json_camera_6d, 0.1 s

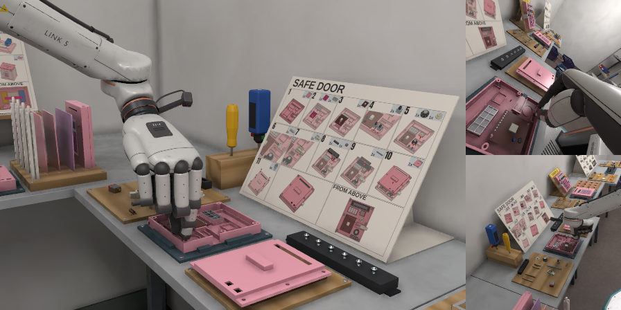R -88 119 835, 6 98 18, 54 12 -83, 0, tips 22 51 177, 23 81 179, 9 62 97, -14 59 86, -31 57 78. Base. Camera 362, 1 -97 -25
{"arm": {"position": [-0.088, 0.119, 0.835], "rotation": [0.840, -0.144, 0.524, 0.540, 0.118, -0.833], "gripper": 0.000, "thumb": [0.022, 0.051, 0.177], "index": [0.023, 0.081, 0.179], "middle": [0.009, 0.062, 0.097], "ring": [-0.014, 0.059, 0.086], "little": [-0.031, 0.057, 0.078]}, "base": [0.000, 0.000, 0.000]}

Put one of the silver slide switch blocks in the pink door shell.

{"arm": {"position": [-0.088, 0.119, 0.835], "rotation": [0.840, -0.144, 0.524, 0.540, 0.118, -0.833], "gripper": 0.004, "thumb": [0.022, 0.048, 0.177], "index": [0.022, 0.083, 0.179], "middle": [0.009, 0.062, 0.097], "ring": [-0.015, 0.059, 0.086], "little": [-0.030, 0.057, 0.078]}, "base": [0.000, 0.000, 0.000]}
